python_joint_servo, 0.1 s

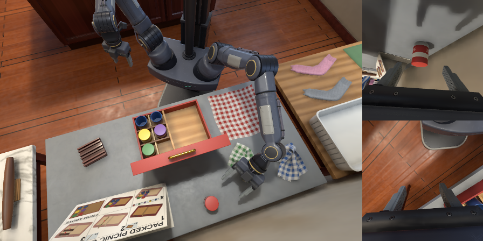R joints -58 -15 -36 112 -27 88 26, 298 -244 1010, 0 0 -100, 0 100 0, 70. L joints 22 42 -7 55 35 52 -77, 690 407 925, 64 -37 -67, 49 87 -1, 86. Torso joints 409. Base. Camera 784 226 1730, -35 -13 -93, -31 95 -2
right.servo_j([-1.019, -0.255, -0.637, 1.957, -0.473, 1.539, 0.456])
right.gripper.move(0.070)
left.servo_j([0.385, 0.741, -0.119, 0.967, 0.610, 0.910, -1.341])
left.gripper.move(0.086)
torso.move(0.409)
base.move(0.000, 0.000, 0.000)

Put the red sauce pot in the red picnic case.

left.servo_j([0.379, 0.792, -0.092, 0.944, 0.629, 0.867, -1.364])
